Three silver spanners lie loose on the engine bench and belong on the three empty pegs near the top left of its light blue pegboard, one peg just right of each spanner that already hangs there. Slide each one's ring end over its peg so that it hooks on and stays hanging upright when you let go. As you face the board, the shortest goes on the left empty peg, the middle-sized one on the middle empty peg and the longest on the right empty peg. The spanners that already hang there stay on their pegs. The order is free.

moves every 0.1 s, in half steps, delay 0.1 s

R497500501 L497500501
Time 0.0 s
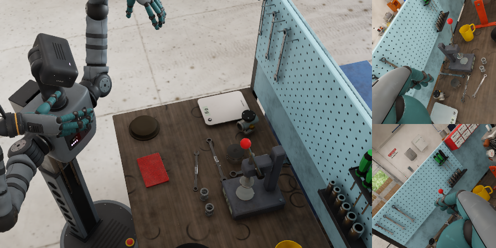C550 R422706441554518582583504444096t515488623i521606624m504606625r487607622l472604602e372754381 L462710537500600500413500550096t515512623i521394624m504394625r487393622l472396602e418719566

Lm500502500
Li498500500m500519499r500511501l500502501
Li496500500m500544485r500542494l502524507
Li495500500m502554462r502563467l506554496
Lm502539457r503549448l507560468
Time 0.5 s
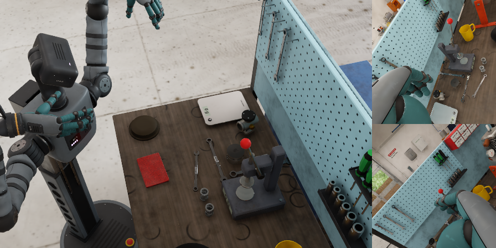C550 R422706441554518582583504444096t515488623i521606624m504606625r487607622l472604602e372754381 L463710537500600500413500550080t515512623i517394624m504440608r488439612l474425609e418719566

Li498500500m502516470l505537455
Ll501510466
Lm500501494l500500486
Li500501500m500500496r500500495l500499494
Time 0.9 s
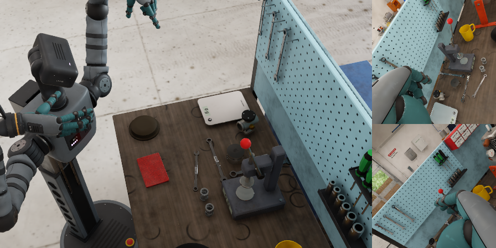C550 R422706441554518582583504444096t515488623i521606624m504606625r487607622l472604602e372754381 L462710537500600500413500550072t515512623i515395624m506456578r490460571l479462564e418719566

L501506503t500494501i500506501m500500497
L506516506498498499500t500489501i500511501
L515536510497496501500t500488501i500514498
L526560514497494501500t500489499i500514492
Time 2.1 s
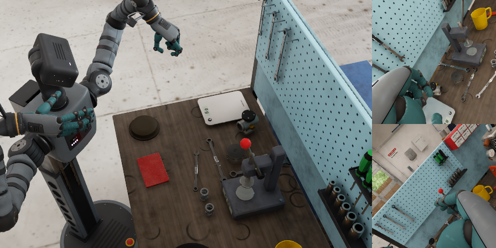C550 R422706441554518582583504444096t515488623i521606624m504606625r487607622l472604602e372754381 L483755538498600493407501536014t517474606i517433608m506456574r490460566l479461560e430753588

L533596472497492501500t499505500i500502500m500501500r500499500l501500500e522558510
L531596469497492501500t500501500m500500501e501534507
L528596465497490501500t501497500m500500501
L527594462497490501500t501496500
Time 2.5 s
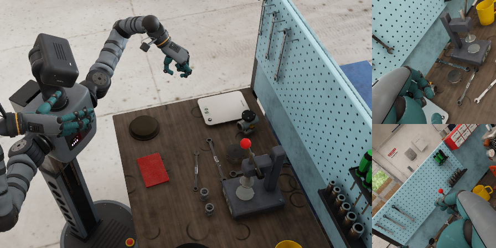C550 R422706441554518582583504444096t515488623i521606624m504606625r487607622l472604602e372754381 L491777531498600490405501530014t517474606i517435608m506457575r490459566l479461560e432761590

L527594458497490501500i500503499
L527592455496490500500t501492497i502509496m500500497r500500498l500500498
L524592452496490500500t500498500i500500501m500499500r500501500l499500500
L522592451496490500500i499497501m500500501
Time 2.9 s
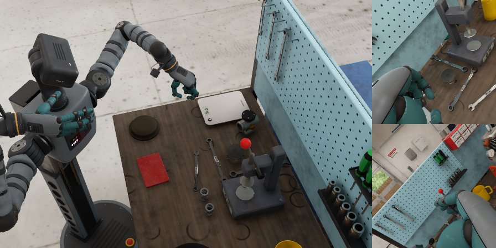C550 R422706441554518582583504444096t515488623i521606624m504606625r487607622l472604602e372754381 L497797521498599487403501523005t518468605i519440606m506457573r490460565l479461559e438763588

L520592450496490500500l500500501
L520590450497490501500
L520590450497490501500
L519592449496488500500
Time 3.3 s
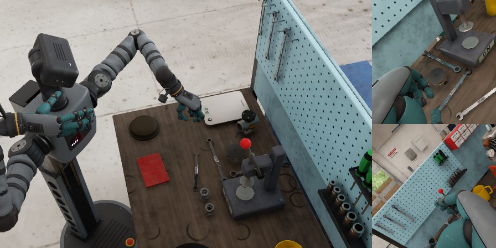C550 R422706441554518582583504444096t515488623i521606624m504606625r487607622l472604602e372754381 L502817509498599484401500517010t517471606i518435608m506457575r490460566l479461560e450772583

L516592450496488500500
L515592451497490501500
L514592458497490501500
L511588463497490501500e524558461
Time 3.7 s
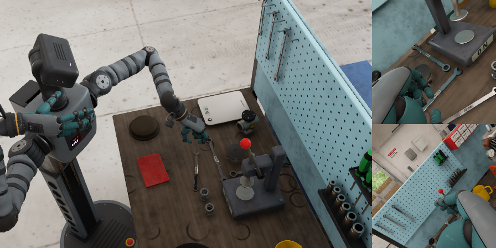C550 R422706441554518582583504444096t515488623i521606624m504606625r487607622l472604602e372754381 L506838498498598481400500509010t517471606i518435608m506457575r490460566l479461560e459788574

L506578472497492501500e515546467
L505564482498494499500
L502550492498496499500
L500530496
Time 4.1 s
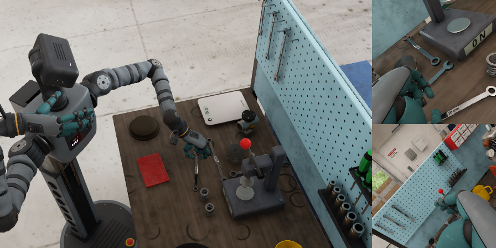C550 R422706441554518582583504444096t515488623i521606624m504606625r487607622l472604602e372754381 L508852493498598479400499505010t517471606i518435608m506457575r490460566l479461560e461796568

L498514499
hold
L497500501
hold
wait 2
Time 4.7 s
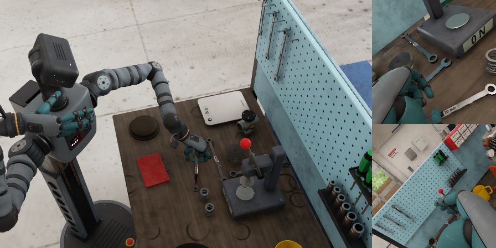C550 R422706441554518582583504444096t515488623i521606624m504606625r487607622l472604602e372754381 L507854493499598479400499504010t517471606i518435608m506457575r490460566l479461560e461797568

hold
L496498503
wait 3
L497508501
L495520502
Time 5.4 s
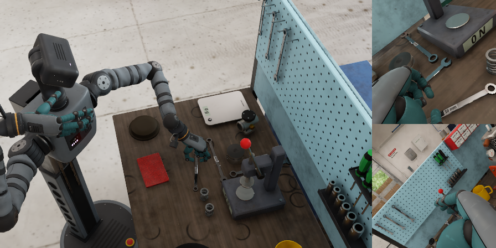C550 R422706441554518582583504444096t515488623i521606624m504606625r487607622l472604602e372754381 L507854493499598479400500504010t517471606i518435608m506457575r490460566l479461560e461797568

L495532502
L495538502
L495534502
L496524500
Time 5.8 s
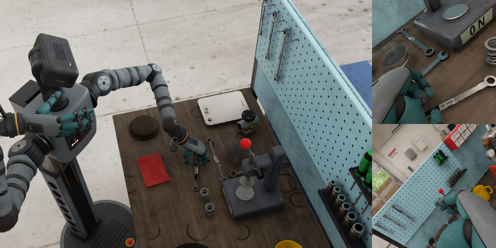C550 R422706441554518582583504444096t515488623i521606624m504606625r487607622l472604602e372754381 L506862493498598479400499504010t517471606i518435608m506457575r490460566l479461560e460800567

L497514501
L497508501
hold
L499500502
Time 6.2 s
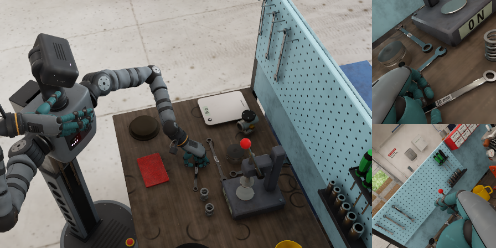C550 R422706441554518582583504444096t515488623i521606624m504606625r487607622l472604602e372754381 L506865493499598479400499504010t517471606i518435608m506457575r490460566l479461560e460801567

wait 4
L497500501
hold
L498502499
hold
hold
L497500501
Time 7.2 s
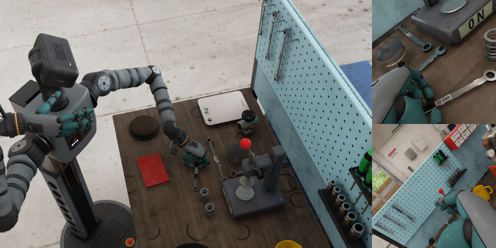C550 R422706441554518582583504444096t515488623i521606624m504606625r487607622l472604602e372754381 L506865493499598479400499504010t517471606i518435608m506457575r490460566l479461560e460801567

Lt500497500i500503500
Lt500495500i500505500
hold
Li500505500
Li500505500
Lt500499500i501505500
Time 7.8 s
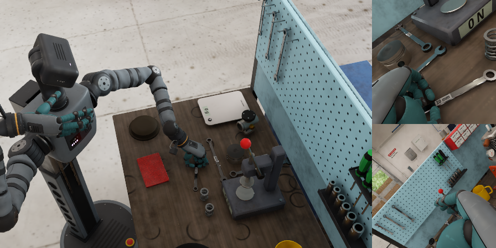C550 R422706441554518582583504444096t515488623i521606624m504606625r487607622l472604602e372754381 L506865493499598479400499504002t517466606i518441608m506457575r490460566l479461560e460801567

Lt500498500i501505500
Lt500501500i500501499
L497502501t500498498i500503497m500500498r500499498l500500499
Lt501497498m500500497r500500497l501500497
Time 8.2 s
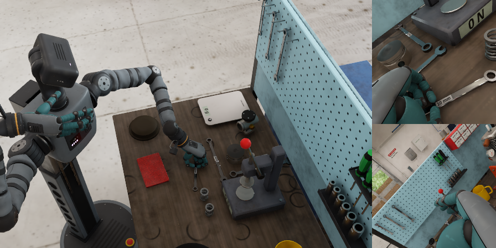C550 R422706441554518582583504444096t515488623i521606624m504606625r487607622l472604602e372754381 L506865493499598479400500504001t517466606i519444608m506457574r490460566l479461559e460801567

Lt501496498i501504498m500500497r500500497
Lm500500497r500500497l501499497
Lm500500497r500500497
L497502501m500500497r500500497l500500498
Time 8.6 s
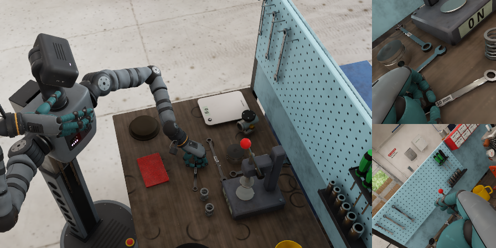C550 R422706441554518582583504444096t515488623i521606624m504606625r487607622l472604602e372754381 L506866493499598479400500504001t518466606i519444608m506457570r490460562l479461556e460801567

Lm500500497r500500497l500500498
hold
Lm500500497r499499498l500499498
hold
hold
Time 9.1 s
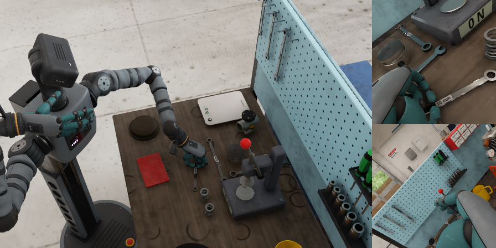C550 R422706441554518582583504444096t515488623i521606624m504606625r487607622l472604602e372754381 L506866493499598479400500504001t518466606i519444608m506457566r490460558l479460553e460801567

Li500504499m500499499r500498499l500499499
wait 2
L500498500
L500494500
L498484499
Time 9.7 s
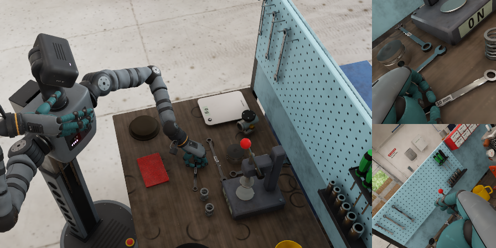C550 R422706441554518582583504444096t515488623i521606624m504606625r487607622l472604602e372754381 L506865493498598479400499504001t518466606i518444609m506456564r490458557l478459552e460801567

L497474501
L499466502
L499460502
L497462501
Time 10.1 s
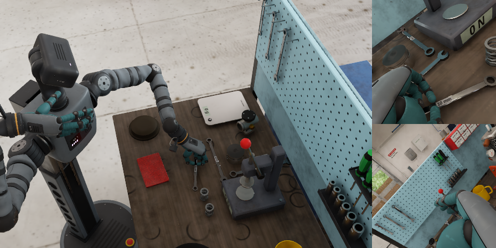C550 R422706441554518582583504444096t515488623i521606624m504606625r487607622l472604602e372754381 L506859493499598479400500504001t518466606i518444609m506456564r490458557l478459552e460799568

L497472501t500495498i501505497
L498484499
hold
hold
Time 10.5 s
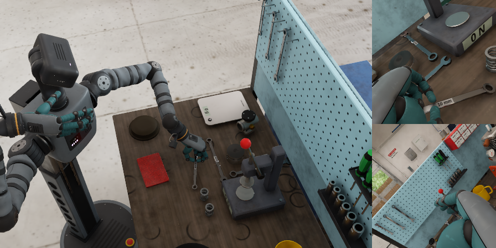C550 R422706441554518582583504444096t515488623i521606624m504606625r487607622l472604602e372754381 L506855493499598479400499504001t518466606i518444608m506456564r490458557l478459552e461797568

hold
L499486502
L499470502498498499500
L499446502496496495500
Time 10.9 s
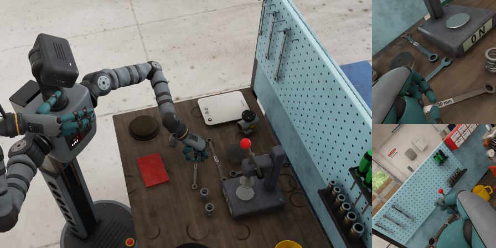C550 R422706441554518582583504444096t515488623i521606624m504606625r487607622l472604602e372754381 L507852493499598479400500504001t517466607i518444608m506456564r490458557l478459552e461796569

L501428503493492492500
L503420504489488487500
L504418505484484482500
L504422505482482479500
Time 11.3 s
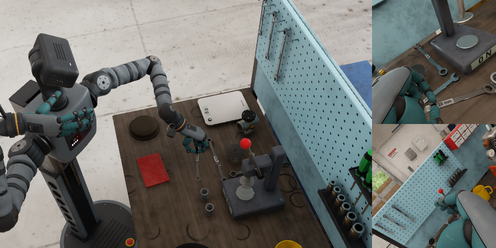C550 R422706441554518582583504444096t515488623i521606624m504606625r487607622l472604602e372754381 L508835494511595471401510495000t518462605i519448606m506456564r490458557l478459552e460791572

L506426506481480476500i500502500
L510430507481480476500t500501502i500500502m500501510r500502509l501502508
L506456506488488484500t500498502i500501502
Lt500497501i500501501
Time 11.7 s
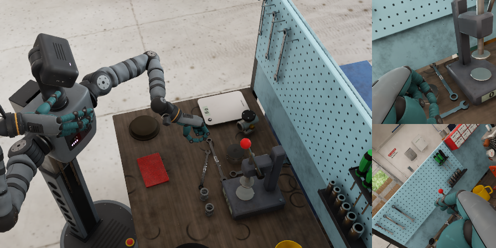C550 R422706441554518582583504444096t515488623i521606624m504606625r487607622l472604602e372754381 L511821495529588462405523480000t518462606i519448608m506457572r490460564l479461558e459788574

Lt500495500
L497500501t500499499i500502499
L499504502502502501500t500502499i500500499
L502514501503506504500t500506500i499494499
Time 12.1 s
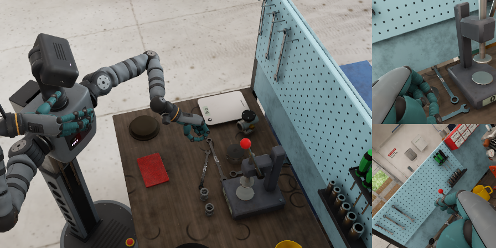C550 R422706441554518582583504444096t515488623i521606624m504606625r487607622l472604602e372754381 L511821495529588462405523480000t518461606i519448608m506457574r490460566l479461560e459788574

L507532499507512508500t500509502i499489500
L512548499512516511500t500508500i499489500
L513562500513522514500i499493500
L513570500514524517500
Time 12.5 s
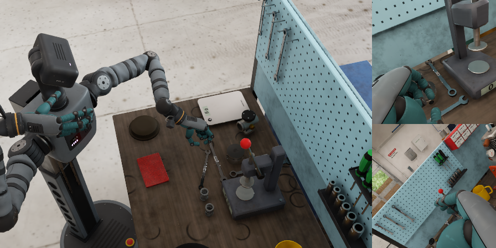C550 R422706441554518582583504444096t515488623i521606624m504606625r487607622l472604602e372754381 L513831495517593467401516494008t518470606i518436608m506457574r490460566l479461560e459789574

L512572499516524516500t500501500
L511570497516526516500
L510564499513522514500
L506556501510516510500
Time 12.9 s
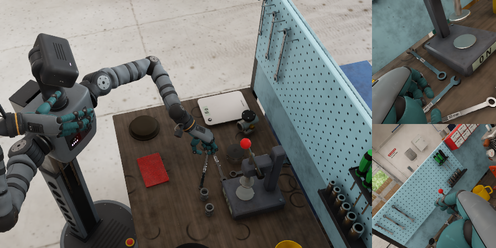C550 R422706441554518582583504444096t515488623i521606624m504606625r487607622l472604602e372754381 L515846495502597475401505511009t518470606i518435608m506457574r490460566l479461560e460792571

L502542501508510507500
L498526499505506503500
L498512499502502501500
hold
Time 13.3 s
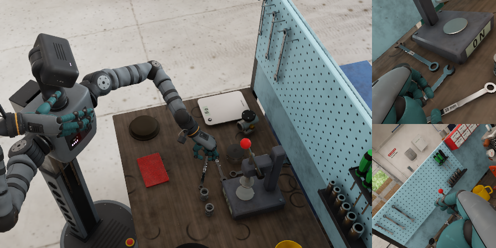C550 R422706441554518582583504444096t515488623i521606624m504606625r487607622l472604602e372754381 L516854495495598480402499519009t518470606i518435608m506457574r490460566l479461560e461796568

hold
L499508502
L498520504
L496534503
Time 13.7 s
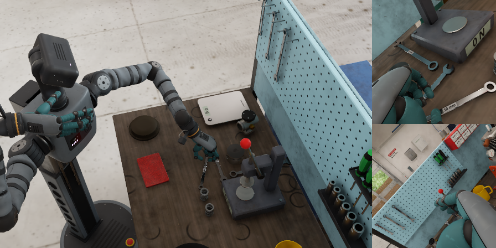C550 R422706441554518582583504444096t515488623i521606624m504606625r487607622l472604602e372754381 L516856495495598480402499518009t518470606i518435608m506457574r490460566l479461560e461797568

L496542503
L499536502
L497528501
L497516501
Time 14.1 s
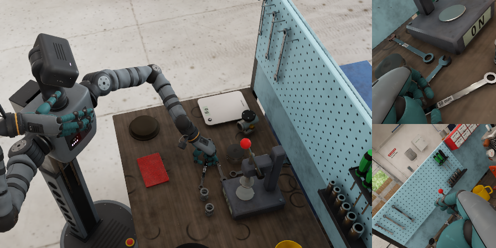C550 R422706441554518582583504444096t515488623i521606624m504606625r487607622l472604602e372754381 L516864495495598480402499518009t518470606i518435608m506457574r490460566l479461560e461800567

L498508499
hold
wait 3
L497500501
L497502501
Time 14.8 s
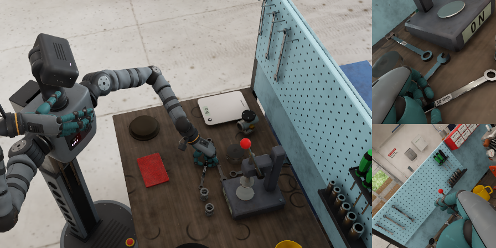C550 R422706441554518582583504444096t515488623i521606624m504606625r487607622l472604602e372754381 L516866495495598480402499518009t518470606i518435608m506457574r490460566l479461560e461801566

hold
hold
L497500501
L497502501
hold
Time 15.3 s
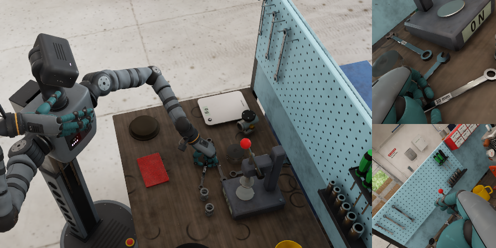C550 R422706441554518582583504444096t515488623i521606624m504606625r487607622l472604602e372754381 L516866495495598480402499518009t518470606i518435608m506457574r490460566l479461560e460801566

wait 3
L499500502
L499502502
hold
hold
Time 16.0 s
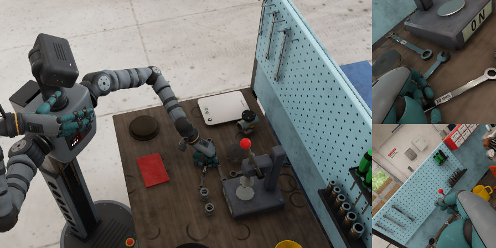C550 R422706441554518582583504444096t515488623i521606624m504606625r487607622l472604602e372754381 L516867495495598480402499518009t518470606i518435608m506457574r490460566l479461560e460802566

L496502498
hold
L497502501
hold
hold
Lt500495500i500505500
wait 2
Li501505500
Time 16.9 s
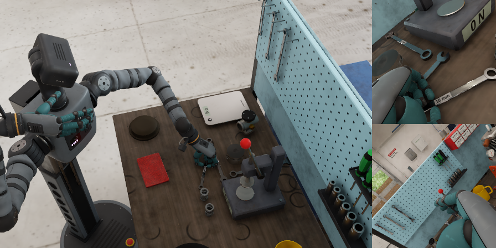C550 R422706441554518582583504444096t515488623i521606624m504606625r487607622l472604602e372754381 L516867495495598480402499518003t518466606i518440607m506457574r490460566l479461560e460802566

hold
L497502501t500499500i500500501
Lt500501499i500501499
Lt500498498i500502498m500500497r500500497l500500497
hold
